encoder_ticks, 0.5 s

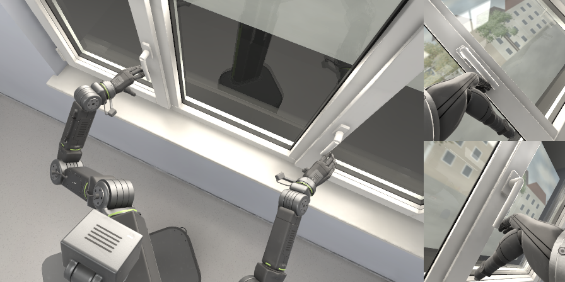R joints 75 1 -61 60 -157 37 -126, 728 119 1271, 49 43 -75, 77 18 61, 81, tips 13 -10 103, 11 91 103, 2 89 105, -11 90 102, -24 88 86. L joints 134 147 -86 122 84 -58 -10, 240 605 1282, 58 21 -79, -73 -30 -62, 81, tips 13 10 103, 11 -89 104, 2 -90 105, -11 -90 102, -24 -88 86. Torso joints 882. Camera 262 -52 2221, 15 35 -92, 94 -33 3
2906,2062,1349,2727,261,2470,611,81,13,-10,103,11,91,103,2,89,105,-11,90,102,-24,88,86,3568,3723,1069,3440,3005,1388,1930,81,13,10,103,11,-89,104,2,-90,105,-11,-90,102,-24,-88,86,882

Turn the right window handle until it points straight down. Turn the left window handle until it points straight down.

2907,2054,1338,2730,259,2463,602,72,13,-10,103,28,71,108,3,90,105,-11,90,102,-24,88,86,3563,3712,1057,3449,3000,1386,1929,81,13,10,103,32,-88,104,3,-89,105,-11,-90,102,-24,-88,86,881
